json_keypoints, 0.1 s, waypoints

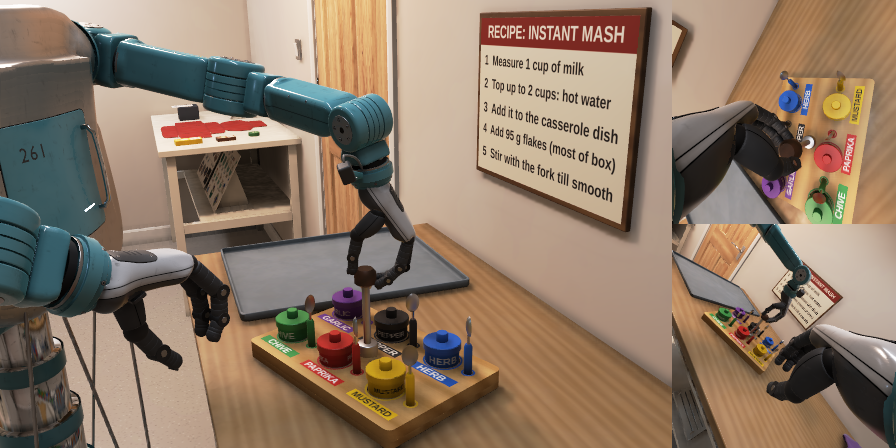R 476 -302 233, 18 30 -94, 47 81 34, 28, tips 15 26 125, 24 68 125, 6 69 125. L 581 57 166, -47 -6 -88, -85 -25 46, 28, tips 16 -26 124, 24 -69 125, 6 -68 124. Base. Camera 762 -817 530, -24 92 -31, 97 23 -5
{"right": {"points": [454.9, -337.2, 345.4, 464.7, -321.1, 224.5, 487.2, -282.3, 240.9], "thumb": [15.1, 25.5, 124.6], "index": [24.3, 67.7, 124.9], "middle": [5.9, 68.8, 125.2]}, "left": {"points": [637.1, 63.6, 271.5, 560.9, 50.8, 176.6, 601.4, 62.9, 154.5], "thumb": [15.6, -26.2, 123.8], "index": [23.6, -69.4, 125.3], "middle": [6.3, -68.2, 124.2]}, "base": [0.0, 0.0, 0.000]}

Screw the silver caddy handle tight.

{"right": {"points": [455.6, -336.2, 345.8, 464.5, -321.2, 224.6, 487.5, -281.9, 240.8], "thumb": [14.9, 25.4, 124.6]}, "left": {"points": [617.2, 12.4, 269.5, 568.3, 63.8, 171.3, 591.1, 45.0, 155.8], "thumb": [19.0, -58.2, 110.9], "index": [21.1, -50.8, 119.9], "middle": [5.9, -53.4, 118.4]}, "base": [-0.1, 0.0, 0.000]}
